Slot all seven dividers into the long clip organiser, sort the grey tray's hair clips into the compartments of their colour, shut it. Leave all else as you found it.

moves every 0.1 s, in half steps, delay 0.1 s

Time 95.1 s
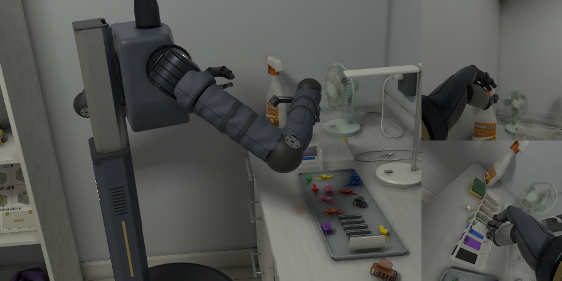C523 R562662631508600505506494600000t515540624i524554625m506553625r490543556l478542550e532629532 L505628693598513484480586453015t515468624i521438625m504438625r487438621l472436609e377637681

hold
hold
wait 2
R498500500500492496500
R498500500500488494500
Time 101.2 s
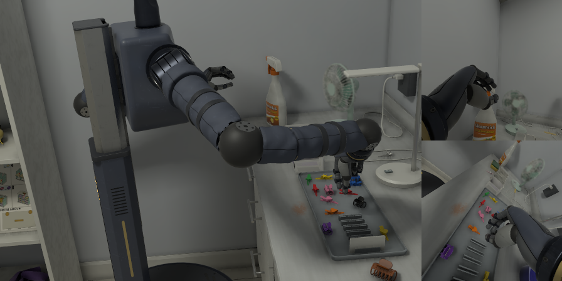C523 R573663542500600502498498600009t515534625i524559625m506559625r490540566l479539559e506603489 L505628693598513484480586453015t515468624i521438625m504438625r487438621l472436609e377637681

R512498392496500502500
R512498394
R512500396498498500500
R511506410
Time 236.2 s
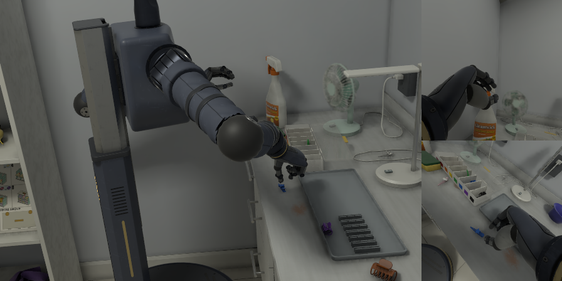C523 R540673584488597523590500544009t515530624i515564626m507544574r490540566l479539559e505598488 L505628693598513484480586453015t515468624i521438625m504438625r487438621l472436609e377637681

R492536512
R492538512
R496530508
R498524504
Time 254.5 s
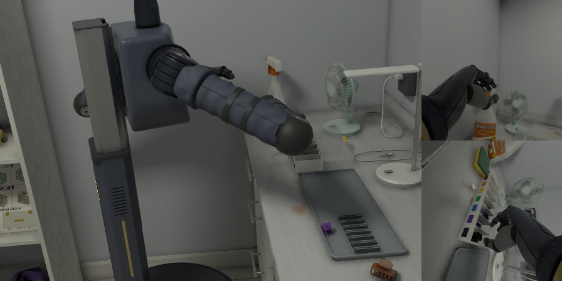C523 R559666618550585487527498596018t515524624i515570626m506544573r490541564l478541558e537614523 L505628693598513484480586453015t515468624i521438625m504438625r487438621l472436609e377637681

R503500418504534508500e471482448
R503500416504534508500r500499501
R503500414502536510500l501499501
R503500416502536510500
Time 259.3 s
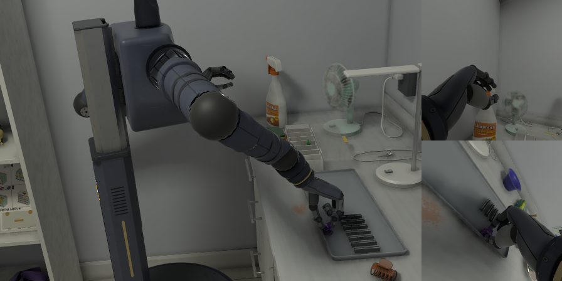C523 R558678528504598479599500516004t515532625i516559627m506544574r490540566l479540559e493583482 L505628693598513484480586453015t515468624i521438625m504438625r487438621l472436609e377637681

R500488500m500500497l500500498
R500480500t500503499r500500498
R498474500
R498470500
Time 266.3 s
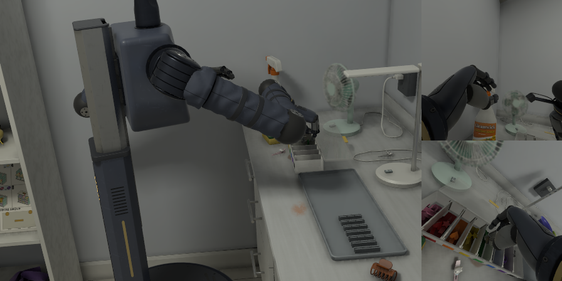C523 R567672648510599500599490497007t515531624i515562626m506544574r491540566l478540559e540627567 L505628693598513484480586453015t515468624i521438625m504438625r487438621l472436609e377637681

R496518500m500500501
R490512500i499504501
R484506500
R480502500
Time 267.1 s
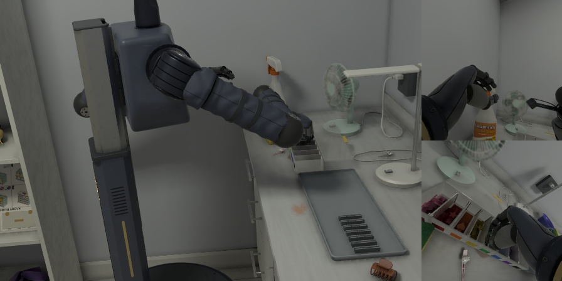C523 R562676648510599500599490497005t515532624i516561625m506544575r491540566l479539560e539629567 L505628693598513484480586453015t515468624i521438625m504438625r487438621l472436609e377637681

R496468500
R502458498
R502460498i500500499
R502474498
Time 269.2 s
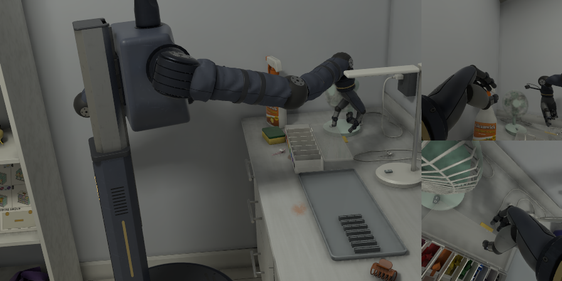C523 R597663650459591501591541498028t515517624i515576625m506544575r491540566l479539560e545609585 L505629693598513484480586452015t515468624i521438625m504438625r487438621l472436609e377637681

hold
hold
hold
R500524498
R500546496
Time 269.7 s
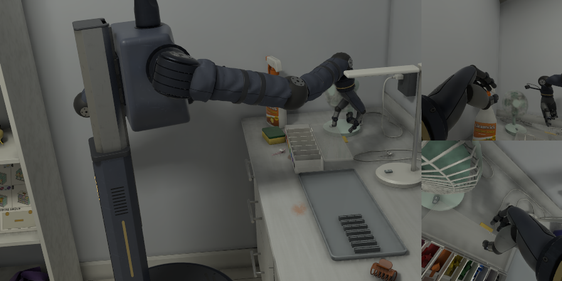C523 R597663650460591501591540498028t515517624i515576625m506544575r491540566l479539560e545609585 L505628693598513484480586453015t515468624i521438625m504438625r487438621l472436609e377637681

R498552498
R494538500
R486522500
R484502498
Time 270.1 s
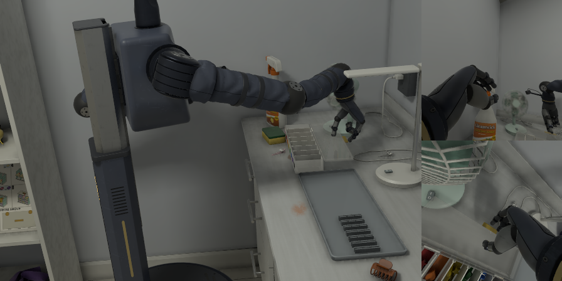C523 R597673649459591501591541498028t515517624i515576625m506544575r491540566l479539560e543613586 L506629693598513484480586453015t515468624i521438625m504438625r487438621l472436609e377637681

R488482498500500496500
R490466500500500494500
R486452500500500490500
R478446500500500484500e513490466
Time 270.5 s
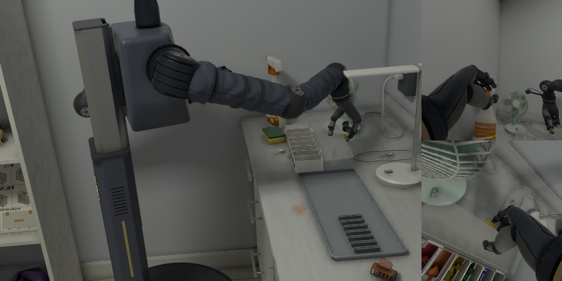C523 R594670649462593501592538498028t515517624i515577625m506544575r491540566l479539560e544615582 L506628693598513484480586453015t515468624i521438625m504438625r487438621l472436609e377637681

R466446501500500478500
R456448501500500476500
R448454501500500474500i499498501
R442462501500500470500
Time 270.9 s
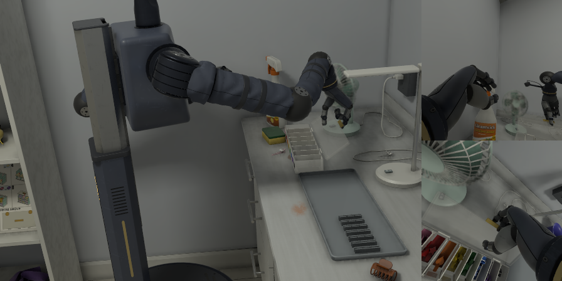C523 R588659649477597501597523497028t515517624i515577625m506544575r491540566l479539560e546614574 L505628693598513484480586453015t515468624i521438625m504438625r487438621l472436609e377637681

R440472501497500468500i500499500
R442480503497500466500
R450492503499500464500
R454502503499500462500
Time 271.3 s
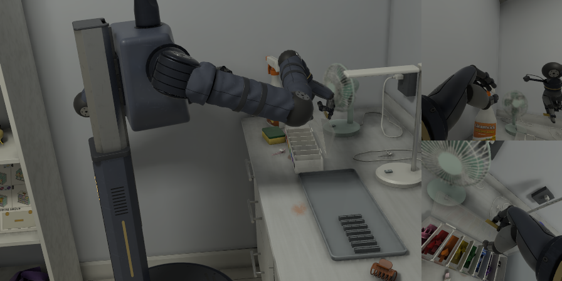C523 R577652650501600500600499497027t515517624i515576626m506544575r491540566l479539560e545616570 L505628693598513484480586453015t515468624i521438625m504438625r487438621l472436609e377637681

R454512501497500462500e494512506
R450520501497500464500e492514512
R448530501499500466500
R448538503499500468500
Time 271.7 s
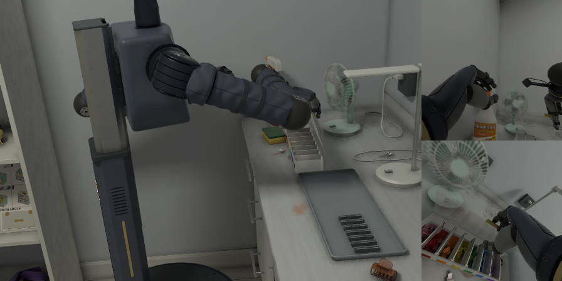C523 R567654650529596500596471497027t515517624i515576625m506544575r491540566l479539560e544619571 L505628693598513484480586453015t515468624i521438625m504438625r487438621l472436609e377637681

R452544503498500474500
R460548501498500482500
R472548500
R478540500500500502500e488518506
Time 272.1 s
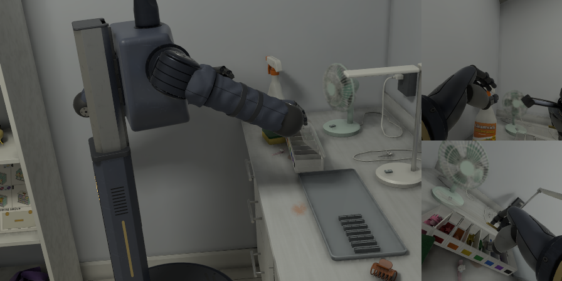C523 R558662650548588499588452498027t515517624i515576625m506544574r491540566l479539560e539626575 L505628693598513484480586453015t515468624i521438625m504438625r487438621l472436609e377637681

R472524500500500506500e492510506
R468510501500500508500
R476500500500500516500
R486494500500500524500
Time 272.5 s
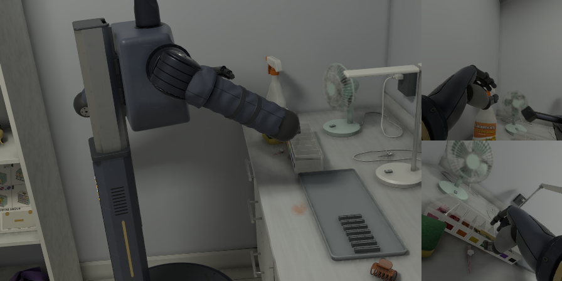C523 R552668650545589499589455498028t515517624i515576625m506544575r491540566l479539560e537629577 L505628693598513484480586453015t515468624i521438625m504438625r487438621l472436609e377637681

R490492498500500530500
R488494498501500532500
R490496500500500526500
R492496502500500520500
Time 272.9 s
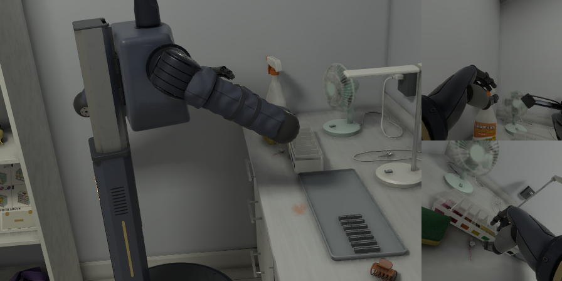C523 R548667650526596500596474497028t515517624i515576625m506544575r491540566l479539560e537630575 L505628693598513484480586453015t515468624i521438625m504438625r487438621l472436609e377637681

hold
R498498500500500504500
hold
hold
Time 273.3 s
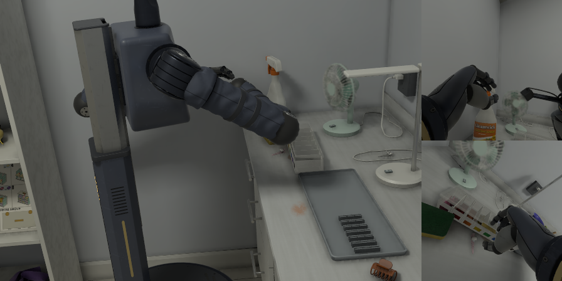C523 R546667651517599500598483497028t515517624i515576625m506544575r491540566l479539560e537630574 L505628693598513484480586453015t515468624i521438625m504438625r487438621l472436609e377637681

hold
R502504500
R502508500
R500510498
R500512498
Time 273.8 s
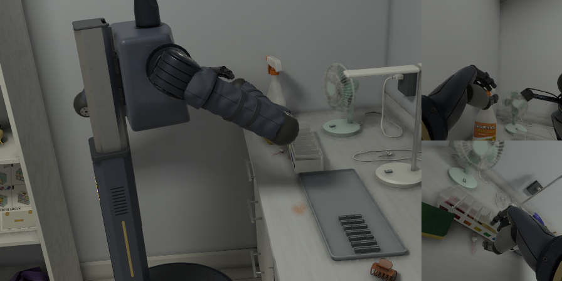C523 R547667651517598500598483497027t515517624i515576625m506544575r491540566l479539560e537630574 L505628693598513484480586453015t515468624i521438625m504438625r487438621l472436609e377637681

R500514498
R500516498e502500500
R502518498
R502516498
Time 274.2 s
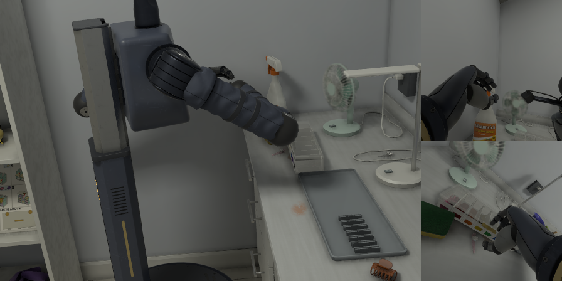C523 R546669651518598500598482497028t515517624i515576625m506544575r491540566l479539560e537631574 L505628693598513484480586453015t515468624i521438625m504438625r487438621l472436609e377637681

Ri500501500
hold
hold
R502484500t500495500i500506501
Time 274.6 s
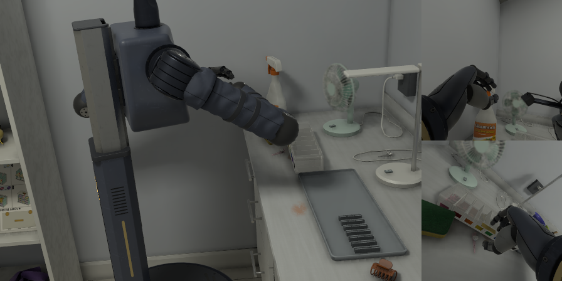C523 R546670651518598500598482497028t515517624i515576625m506544575r491540566l479539560e537631574 L505628693598513484480586453015t515468624i521438625m504438625r487438621l472436609e377637681

R500458498t500492500i500511501
R492440494500500504500i500508500e516474504
R480438486500498506500i500502499e540428505
R466440471500500510500e560382501
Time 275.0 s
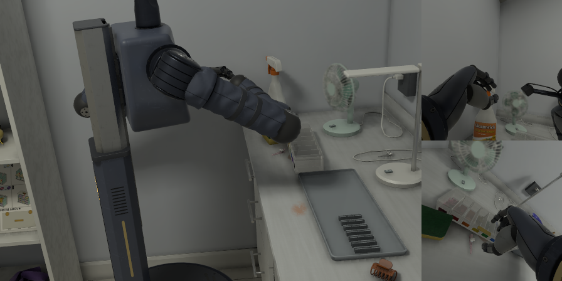C523 R546662650517599500599483497039t515511624i515585626m506544575r491540566l479539560e538628574 L506629693598513484480586453015t515468624i521438625m504438625r487438621l472436609e377637681

R455442455498500516500i500499500e554374495
R449444451498500518500e536394491
R449448453498500516500e524416488
R457458461498502514500e516440488
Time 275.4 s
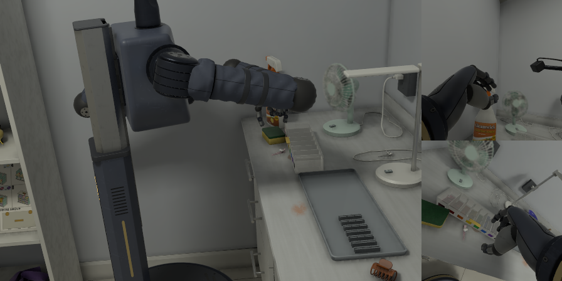C523 R537650642508600500600492498040t515509624i515584625m506544575r491540566l479539560e549605573 L506629693598513484480586453015t515468624i521438625m504438625r487438621l472436609e377637681

R468472473498502512500e510458492
R484486486
R494494496
hold
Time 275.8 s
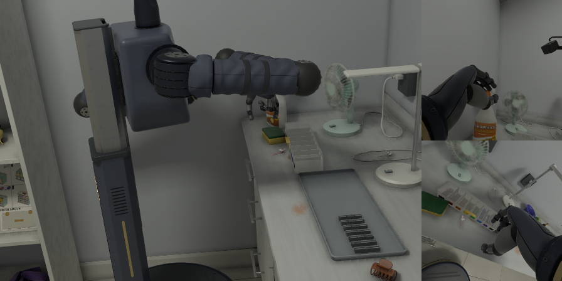C523 R529643636500600500600500497040t515509624i515584625m506544575r491540566l479539560e551595572 L505628693598513484480586453015t515468624i521438625m504438625r487438621l472436609e377637681

R500500500
hold
hold
hold
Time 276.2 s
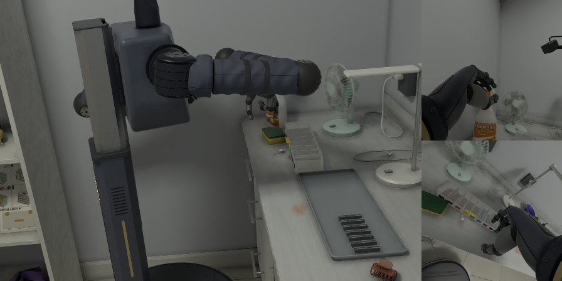C523 R529643636500600500600500497040t515509624i515584625m506544575r491540566l479539560e551595572 L505628693598513484480586453015t515468624i521438625m504438625r487438621l472436609e377637681

hold
hold
hold
hold
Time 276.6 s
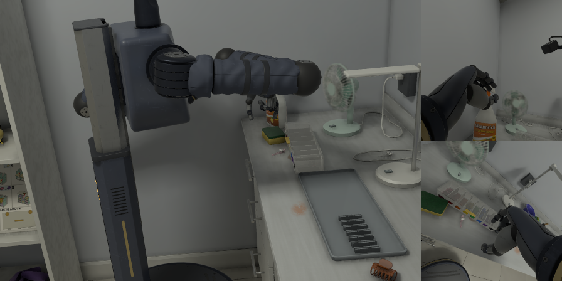C523 R529643636500600500600500497040t515509624i515584625m506544575r491540566l479539560e551595572 L505628693598513484480586453015t515468624i521438625m504438625r487438621l472436609e377637681

done
